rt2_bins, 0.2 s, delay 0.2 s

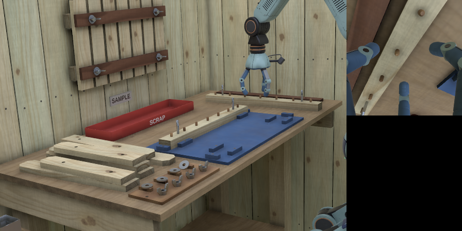R 388 -138 60, 0 0 -100, 15 99 0, 81, tips 0 -48 147, 42 24 147, -42 24 147. Base. Camera -211 1766 467, 44 -86 -24, -89 -44 -6

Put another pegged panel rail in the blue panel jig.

0 128 128 115 128 128 128 111 128 128 128 128 128 128 128 128 128 128 128 128
